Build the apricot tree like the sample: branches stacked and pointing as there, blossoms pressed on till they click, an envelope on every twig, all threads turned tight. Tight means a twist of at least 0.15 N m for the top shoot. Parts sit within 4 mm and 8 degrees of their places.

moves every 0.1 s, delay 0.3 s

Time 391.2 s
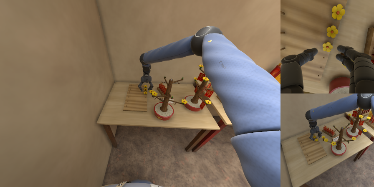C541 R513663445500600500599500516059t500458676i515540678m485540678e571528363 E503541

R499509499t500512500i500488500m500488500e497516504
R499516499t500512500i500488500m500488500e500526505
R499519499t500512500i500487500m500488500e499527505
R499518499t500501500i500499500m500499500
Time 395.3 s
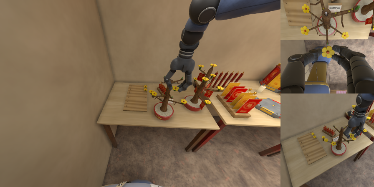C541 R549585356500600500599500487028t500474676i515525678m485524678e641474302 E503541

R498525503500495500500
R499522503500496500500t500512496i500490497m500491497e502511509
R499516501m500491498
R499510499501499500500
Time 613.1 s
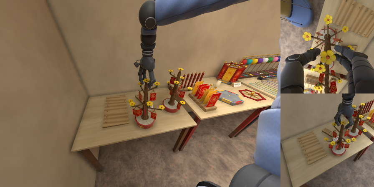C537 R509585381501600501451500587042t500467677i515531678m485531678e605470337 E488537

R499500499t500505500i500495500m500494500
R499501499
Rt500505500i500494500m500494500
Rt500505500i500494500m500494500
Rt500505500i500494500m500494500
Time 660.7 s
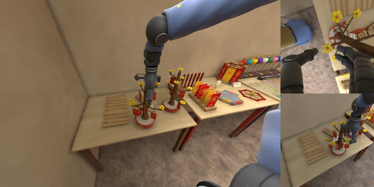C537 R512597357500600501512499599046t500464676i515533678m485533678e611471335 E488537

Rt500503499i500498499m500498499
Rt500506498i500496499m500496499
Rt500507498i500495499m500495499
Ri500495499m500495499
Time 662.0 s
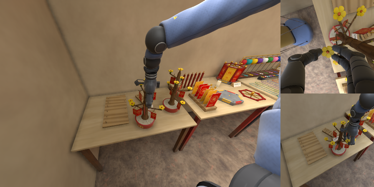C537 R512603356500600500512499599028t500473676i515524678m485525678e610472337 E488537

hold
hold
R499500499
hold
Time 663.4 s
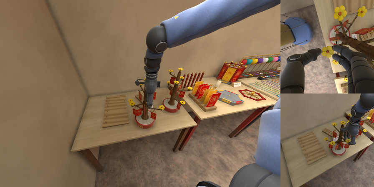C537 R513603356500600500509500600038t500469677i515529678m485529678e611473337 E488537

R499474500501510500500
R499470502501519500500e506490487
R500473503500527500500e505492489
R501477504500533500500e505496492
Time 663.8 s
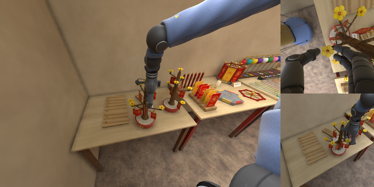C537 R513599356500600500513500599042t500467677i515531678m485531678e612471334 E488537

R501479505500537500500e505498494
R501479505500539500500e505498495
R500478505500539500500e504498495
R501479504500538499500e503498495
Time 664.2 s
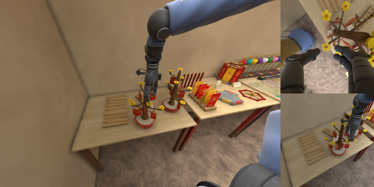C537 R513589358500600501552499585042t500467677i515531678m485531678e614468330 E488537

R501479504500539499500e503498495
R500478504500539500500e503498496
R500478505500538500500e503498496
R500479505500539500500e502498496
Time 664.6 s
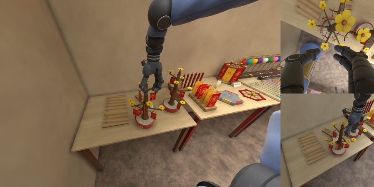C537 R514580361500600501590500543042t500467677i515531678m485531678e615466327 E488537

R500480505500539500500e501498497
R499482507501539500500
R498487509501538499500
R496493512500538499500e494503507
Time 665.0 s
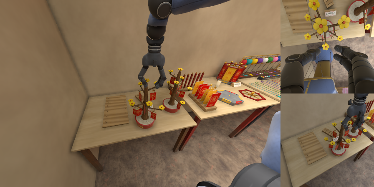C537 R514571363500600500599500487042t500467677i515531678m485531678e616465325 E488537

R494497515500539500500e492504509
R492501517500539500500e488496503
R492502517500539500500e486493502
R491502517501539500500e488499507
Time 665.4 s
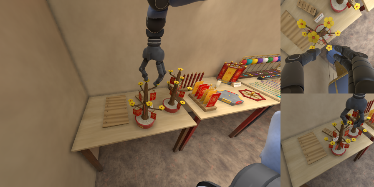C537 R514567368501600500577500436042t500467677i515531678m485531678e613465327 E488537

R491503517501538500500e491507513
R492504519501538500500e491509515
R493504518501536500500e492509515
R495501510501523500500
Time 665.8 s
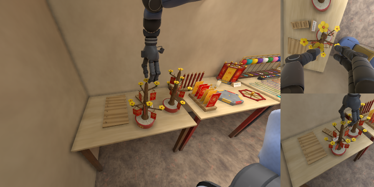C537 R511568376500600500529500404042t500467677i515531678m485531678e608464330 E488537

hold
hold
hold
R499508498500500500500t500503500i500497500m500497500
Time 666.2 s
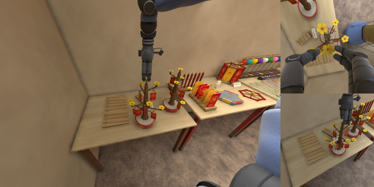C537 R508570382501600500488500401042t500467677i515531678m485531678e605466333 E488537

R499518498t500503499m500498499
R500523498t500502500m500498500
R500523498t500503500i500498500m500498500
R499523498t500501500i500499500m500499500e502511509
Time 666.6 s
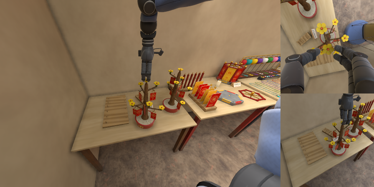C537 R508572382501600501488501401039t500468677i515530678m485530678e606468336 E488537

R498522498i500501500
R499514498t500499500i500501500
hold
hold
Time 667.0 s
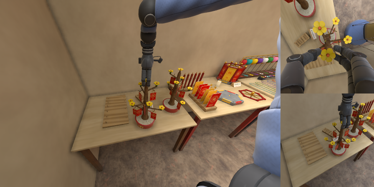C537 R508583382501600500488501401035t500471676i515528678m485528678e606472339 E488537

hold
R499498499t500502500i500498500m500498500
Rm500499500
R499498499m500499500
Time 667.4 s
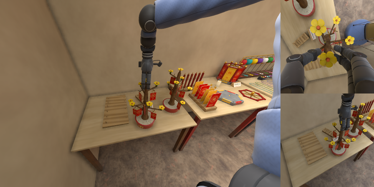C537 R508585382500600501488501401036t500470676i515529678m485528678e606473340 E488537

Rt500502499i500498499m500499500
R499498499500504500500t500500501i500499500
R499499499500507500500
R499506498500506500500t500499501
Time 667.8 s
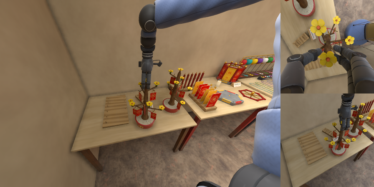C537 R508585382500600501488501401033t500472676i515527678m485527678e606473340 E488537

R499513498
R499516499
R499515500
R500510499e500505503
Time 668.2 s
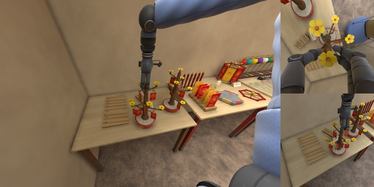C537 R508587382500600500480500402032t500472677i515526678m485526677e606475341 E488537

R500505498
R499501498
hold
hold
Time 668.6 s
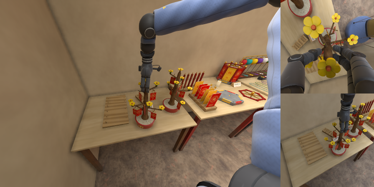C537 R508593382500600500481500402032t500472677i515526678m485526677e606476342 E488537

hold
Rt500506499i500496500m500497500
R500499499i500495500
Rt500506500i500495500m500496501
Rt500505500i500495500m500496501
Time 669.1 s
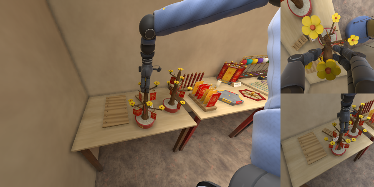C537 R508593382500600500481500402032t500472677i515526678m485526677e606477343 E488537

Rt500505500i500495500m500496500
R499499498500499500500t500499500i500495500m500494500
R498499498500495500500i500500499m500495500
R499499498500491500500i500501500m500495500
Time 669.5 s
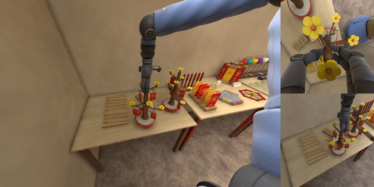C537 R509593382500600500481500402020t500479677i515520678m485522678e606477343 E488537

R499499499500490500500t500503499i500498499m500499499
R499499499501491500500t500508497i500494498m500497498
R499499499501494500500t500510497i500492498m500495498
Rt500510497i500492498m500493498
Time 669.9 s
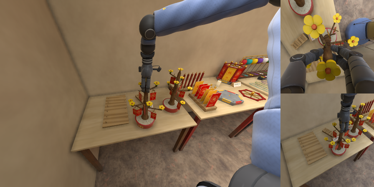C537 R508593382500600500489500401019t500477677i515520678m485517678e606477343 E488537

Rt500510497i500491498
Rt500511496i500491497m500493497
Rt500509497i500493498m500494498
R499498499t500503499i500498499m500498499
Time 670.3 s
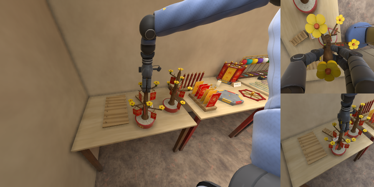C537 R508593382500600501496501400016t500479677i515518678m485517678e606476343 E488537

R499496499t500499500i500501500m500501500
R499490499t500498500i500502500m500502500
R499484498t500497500i500503500m500503500
R499481498t500496500i500504500m500504500
R499482499e499491494
R499487499t500499500m500504500e498493496
R499492499500496499500
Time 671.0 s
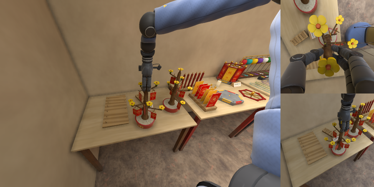C537 R508589382500600501496501400022t500476677i515521678m485520678e606474341 E488537

R499497499500480499500
R499498499500463500500e498496497
R499498498499454500500
R499498498500451500500e497493495
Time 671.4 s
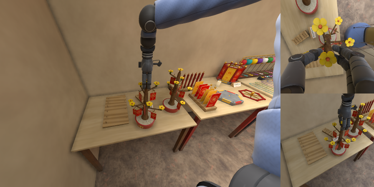C537 R508585382501600501502501400027t500474677i515524679m485524678e605472339 E488537

R499499498500450500500
R499499498500449500500e496493494
R499499498500450500500
R499499498500449500500
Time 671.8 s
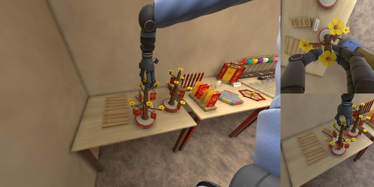C537 R508585382500600501564500423027t500474677i515524679m485524678e604468337 E488537

R499498498500449500500e495492495
R499498498500449500500
R499498498500450500500e495491493
R500499499500451500500
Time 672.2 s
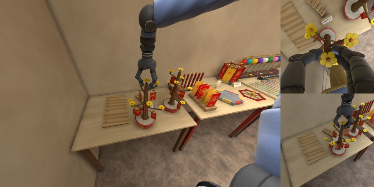C537 R508585382500600500599500487027t500474677i515524679m485524678e602464334 E488537

R499498499500466500500
R499499499500485500500
hold
hold
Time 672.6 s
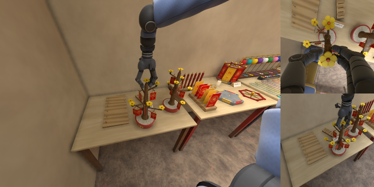C537 R508585382500600500584500554027t500474677i515524679m485524678e600461331 E488537

R500499498t500503500i500496500m500498500
Rt500506500i500494500m500495500e505508506
Ri500494500
R499500499500503500500t500505500i500494500m500495500
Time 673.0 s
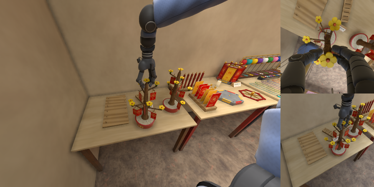C537 R508585382500600500580500559027t500475677i515524679m485524678e600461331 E488537

R499499499501520500500t500500499i500494500m500495500
R499499499501539500500i500499499m500495500
R499499499500548500500t500506498i500495498m500497499e505511509
R499499499500549500500t500514496i500491496m500493497
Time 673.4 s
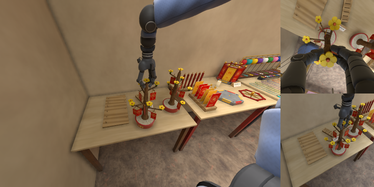C537 R508585381500600500583500556017t500479677i515518679m485519678e602463333 E488537

R499499499500549500500t500519493i500487495m500489495e504510507
R499499499500550500500t500519493i500486495m500488495
R500499499500550500500
R500499499500550500500m500488495e504510507
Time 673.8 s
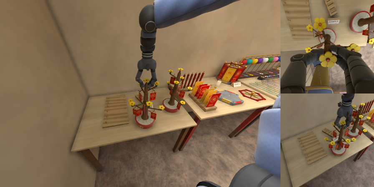C537 R508585382500600501599500490014t500480677i515516678m485517678e604467336 E488537

R500499499500549500500
R500499499500549500500
R500499498500549500500e504509506
R500499498500549499500
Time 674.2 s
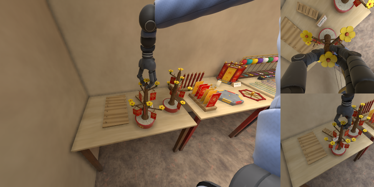C537 R508585382500600500574500432013t500481676i515516678m485517678e605470338 E488537

R500499498500549499500
R500499498501549500500e505510505
R500499498501549500500
R500499498500550500500e505509505
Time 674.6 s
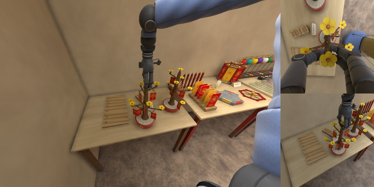C537 R509585382501600500502500400013t500481677i515516678m485517678e607475341 E488537

R499499498500549500500
R499499498500549500500e505509505
R499499498500550500500
R499499498501550500500e504509505
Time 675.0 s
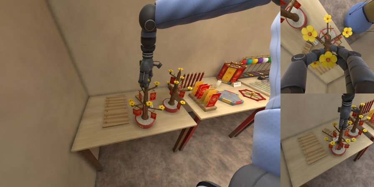C537 R509585382501600501435501424013t500481677i515516678m485517678e608478342 E488537

R499499498501549500500
R499499498500550500500e504508504
R499499498500550501500
R498499498501549500500e503508504
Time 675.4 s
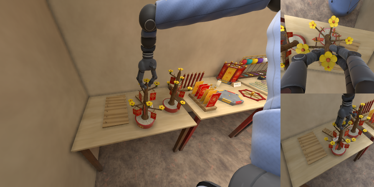C537 R509585382501600501401501486013t500481677i515516678m485517678e609481344 E488537

R498499498501547500500e501501501
R498499499500540500500e500498499
R499499499500529500500
R499499499500500500500
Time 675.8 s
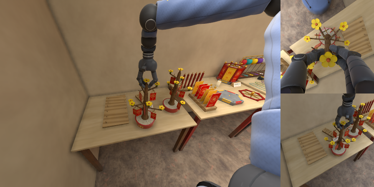C537 R509585381501600501416500554013t500481677i515515678m485517678e609482345 E488537

hold
hold
hold
hold
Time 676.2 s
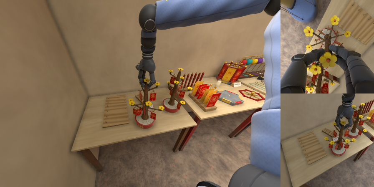C537 R509586381501600501429500571012t500481677i515515678m485518678e610482345 E488537

Rt500516493i500489495
R499498499t500508497i500494498m500494498e500496498
R499497499t500499500i500500501m500501500e499492495
R499494498t500498500i500501500m500502500e498489493
R499490498t500498500i500503500m500503500e498488491
R500486499t500497500i500504499m500503500e498486490
